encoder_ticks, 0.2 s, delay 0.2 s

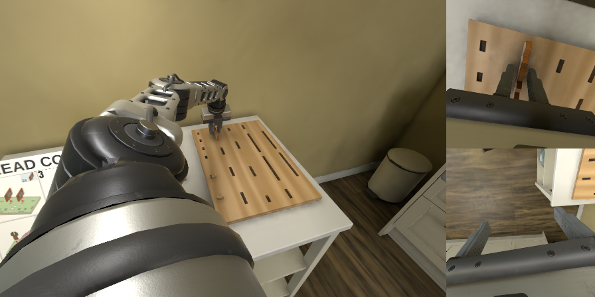R joints 115 5 -89 81 114 -97 77, 401 46 347, 0 0 -100, 0 100 0, 110. L joints 55 71 -71 35 85 -62 -134, 360 738 41, 4 26 -97, 99 -17 0, 24. Torso joints 405. Base. Head 64 39. Camera 78 77 519, 34 70 -63, 90 -44 0
3355,2105,1032,2966,3347,949,2927,110,2670,2853,1238,2445,3012,1347,523,24,405,0,0,2048,2777,2491

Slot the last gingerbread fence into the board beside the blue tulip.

3355,2105,1032,2965,3347,949,2927,110,2670,2853,1239,2444,3012,1347,522,0,405,0,0,2048,2777,2491
